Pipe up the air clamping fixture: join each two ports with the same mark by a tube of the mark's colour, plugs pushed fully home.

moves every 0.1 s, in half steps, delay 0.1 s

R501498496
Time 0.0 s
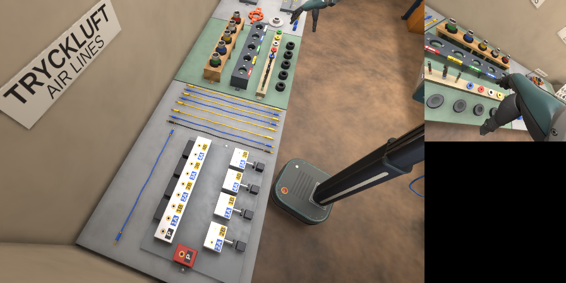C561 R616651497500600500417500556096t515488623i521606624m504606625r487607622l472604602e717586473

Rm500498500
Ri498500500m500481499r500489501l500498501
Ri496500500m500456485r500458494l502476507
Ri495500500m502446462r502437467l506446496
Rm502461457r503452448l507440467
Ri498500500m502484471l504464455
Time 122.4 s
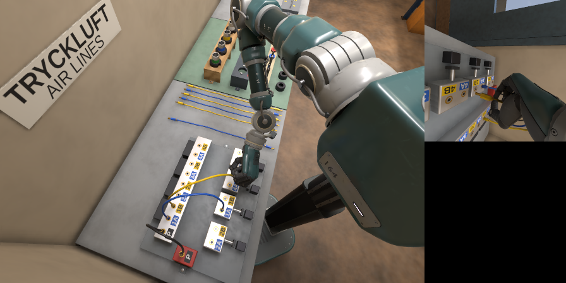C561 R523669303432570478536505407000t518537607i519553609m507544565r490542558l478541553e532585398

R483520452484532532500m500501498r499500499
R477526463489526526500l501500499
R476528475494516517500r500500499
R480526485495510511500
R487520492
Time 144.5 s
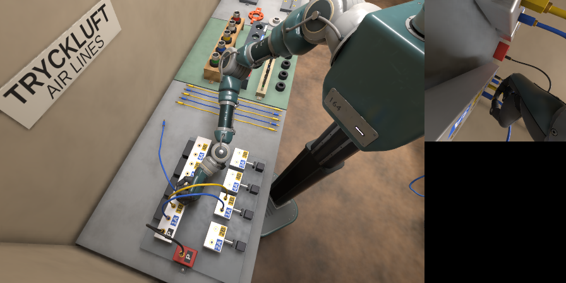C561 R472684294406532489515509402000t517540607i519554608m507544564r490543557l478541551e525628395

R508502501t501491500i499509500
R512492500t501492501i499509501m500500502
R518484499t500498500i499503501m499500505r500500502l500500502
R529480504i500499500r500500502
R536476511498498500500i500498500m500500502r500500502
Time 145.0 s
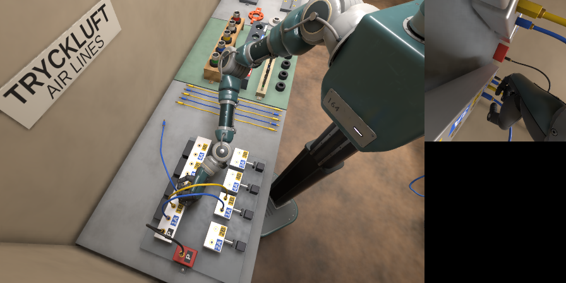C561 R474683294406533489515510402009t518530606i518565608m506543572r490541563l478539557e525627397

R538472523496498501500r500500502l501500502
R534476544493494495500
R529478565492490489500r500499501e504444572
R522484586493484477500
R518490598495478466500
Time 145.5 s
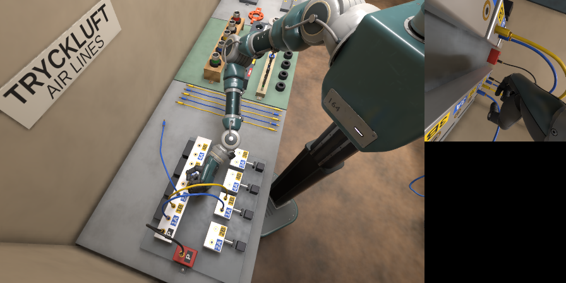C561 R482678301408535485519506402007t517531606i518563608m506543574r490541566l479539559e528620408

R510492602504472459500
R503492596514466456500
R494494588522462458500
R490498584529460462500e515450532
R485494579533458465500e498462514
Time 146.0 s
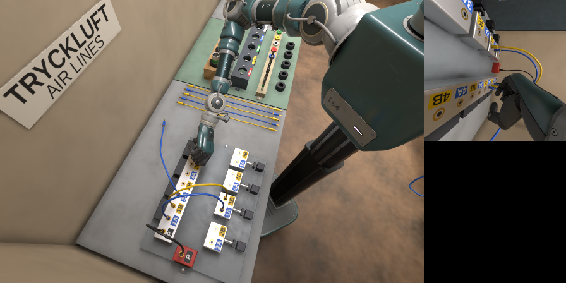C561 R485677328433566467545500411007t517531606i518563608m506543574r490540566l479539560e529596427

R478494576538458468500e482476499
R468494573541460474500
R461498570545462477500
R455498567548464481500
R448498564550464485500
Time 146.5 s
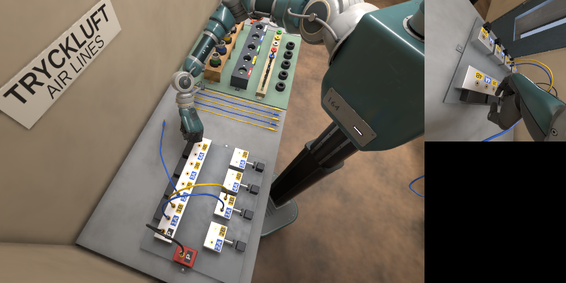C561 R480676349465590476574511434007t517531606i518563608m506543574r490540566l479539560e525590426

R440500559553464489500
R433504554552464495500
R428516547542464500500
R425534543533464505500
R430556536521464507500
